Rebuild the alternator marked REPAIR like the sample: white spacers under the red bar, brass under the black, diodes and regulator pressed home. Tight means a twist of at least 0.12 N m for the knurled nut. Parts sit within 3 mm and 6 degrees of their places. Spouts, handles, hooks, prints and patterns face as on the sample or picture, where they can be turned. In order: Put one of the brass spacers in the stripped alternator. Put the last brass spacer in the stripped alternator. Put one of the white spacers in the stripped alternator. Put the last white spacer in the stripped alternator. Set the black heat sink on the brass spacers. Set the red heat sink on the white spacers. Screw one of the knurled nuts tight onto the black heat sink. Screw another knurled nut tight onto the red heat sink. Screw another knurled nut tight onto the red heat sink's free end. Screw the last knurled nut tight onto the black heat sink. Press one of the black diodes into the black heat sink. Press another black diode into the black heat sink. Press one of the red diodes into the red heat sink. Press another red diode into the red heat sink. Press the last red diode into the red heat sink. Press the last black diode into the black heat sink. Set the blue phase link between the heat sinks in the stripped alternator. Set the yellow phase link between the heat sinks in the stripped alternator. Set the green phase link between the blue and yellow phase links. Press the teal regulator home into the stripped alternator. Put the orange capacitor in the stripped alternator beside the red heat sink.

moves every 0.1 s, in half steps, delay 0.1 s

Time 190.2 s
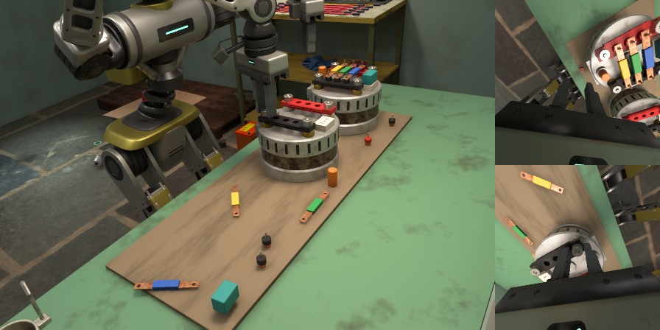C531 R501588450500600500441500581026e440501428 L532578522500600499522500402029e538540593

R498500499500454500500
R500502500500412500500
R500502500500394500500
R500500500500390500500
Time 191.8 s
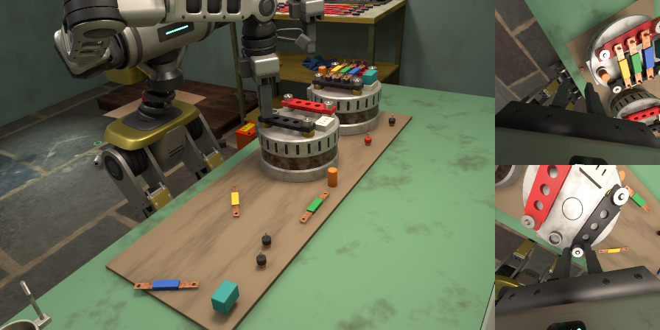C531 R501588450500600500539500408026e441523412 L532578522500600499522500402029e538540593

R500500500500390500500
R500500500500388500500
R501500498500388500500
R500500500500390500500e502514494
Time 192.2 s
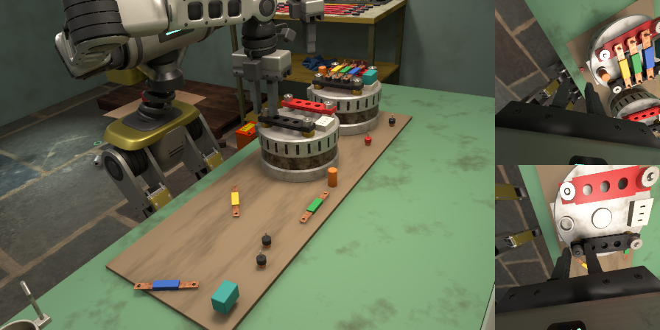C531 R501588450500600500597500477026e441527410 L532578522500600499522500402029e538540593

R500500500500390500500
R500500500500390500500
R500500500500390500500
R500500500498390499500e504514498
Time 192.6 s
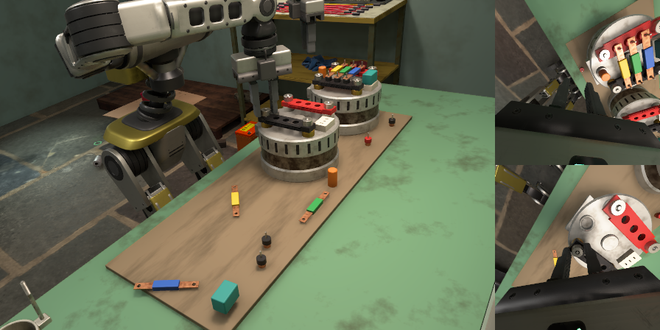C531 R501588450500600500583500555026e442531409 L532578522500600500522500402029e538540593

R499502502500390500500
R500500500500390500500
R500500500500390500500e501510498
R500500500500396500500
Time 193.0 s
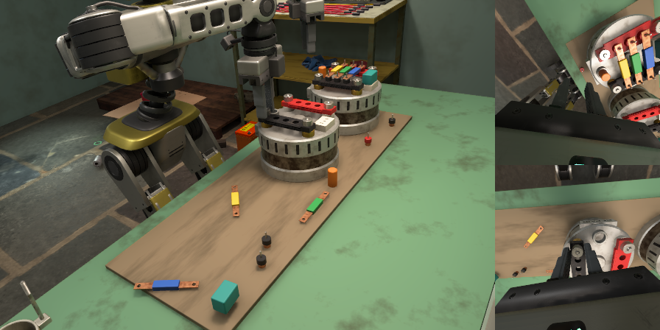C531 R501588450500600500526499596026e442534408 L532578522500600499522500402029e538540593

R500500500500434500500
hold
hold
R500500500498500499488
